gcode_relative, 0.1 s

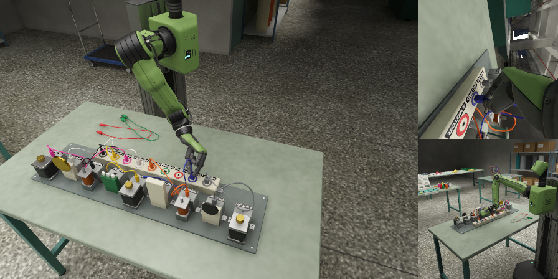R 496 -396 80, 26 -66 -70, 94 35 1, 0, tips 14 39 123, 16 56 125, 6 44 65, -10 42 57. Base. Camera 964 -837 796, -49 57 -66, 76 65 -1

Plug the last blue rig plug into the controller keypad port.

G91 G1 X0.6 Y1.4 Z2.3 A0.0 B0.0 C0.0 S8.9
M100 (thumb) 0.2 -8.4 1.2
M100 (index) -0.9 8.8 0.9
M100 (ring) 0.0 0.0 3.1
M100 (base) -0.1 0.0 0.0
